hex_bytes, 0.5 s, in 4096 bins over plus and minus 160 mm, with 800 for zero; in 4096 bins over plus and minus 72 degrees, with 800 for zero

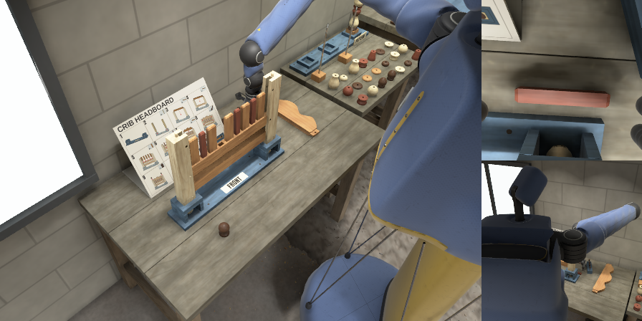R 54 1109 1181, 0 100 0, 70 0 71, 142, tips 0 -83 176, 15 81 178, -15 81 178. Base. Camera 1889, 1 74 68, 100 -1 0

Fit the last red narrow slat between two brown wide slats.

7EB80D96E800800800111800800800800800800800800800800800800
